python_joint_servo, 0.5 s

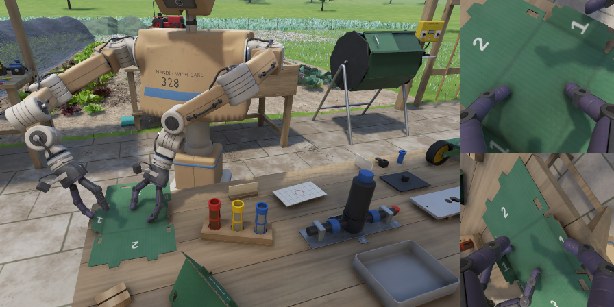R joints 69 29 -68 65 -65 3 -137, 512 -148 58, 16 57 -81, -21 -78 -59, 69, tips 0 -44 145, 0 42 145. L joints 88 -9 -121 83 -41 -31 -123, 447 -54 16, 50 -29 -81, -51 -86 0, 70, tips 0 44 145, 0 -43 145. Torso joints 496. Base. Camera 1040 313 553, -87 -15 -46, -17 99 1
right.servo_j([1.198, 0.507, -1.184, 1.139, -1.131, 0.051, -2.384])
right.gripper.move(0.069)
right.move_thumb(0.000, -0.044, 0.145)
right.move_index(0.000, 0.042, 0.145)
left.servo_j([1.533, -0.159, -2.119, 1.442, -0.709, -0.535, -2.145])
left.gripper.move(0.070)
left.move_thumb(0.000, 0.044, 0.145)
left.move_index(0.000, -0.043, 0.145)
torso.move(0.496)
base.move(0.000, 0.000, 0.000)

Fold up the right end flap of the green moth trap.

right.servo_j([1.188, 0.479, -1.221, 1.032, -1.098, 0.090, -2.455])
right.gripper.move(0.070)
right.move_index(0.000, 0.043, 0.145)
left.servo_j([1.517, -0.165, -2.130, 1.417, -0.697, -0.521, -2.158])
left.gripper.move(0.067)
left.move_thumb(0.000, 0.042, 0.145)
left.move_index(0.000, -0.041, 0.147)
